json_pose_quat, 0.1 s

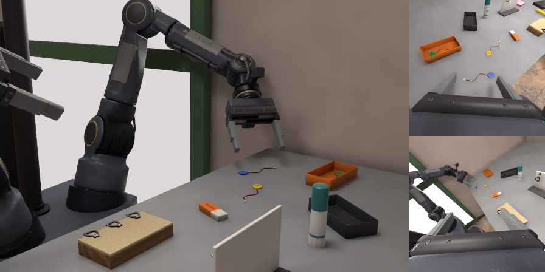R 384 -275 234, 23 85 -48, 83 -42 -35, 110. L 505 216 53, 51 -54 -67, -73 -69 0, 95. Camera 936 -723 340, -51 82 -25, 85 53 1
{"right": {"position": [0.384, -0.275, 0.234], "rotation": [0.389, -0.774, -0.372, -0.334], "gripper": 0.110}, "left": {"position": [0.505, 0.216, 0.053], "rotation": [0.162, 0.838, -0.362, 0.374], "gripper": 0.095}}

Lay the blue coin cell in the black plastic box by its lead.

{"right": {"rotation": [0.388, -0.774, -0.372, -0.334]}, "left": {"position": [0.509, 0.211, 0.046], "rotation": [0.172, 0.829, -0.384, 0.369], "gripper": 0.055}}
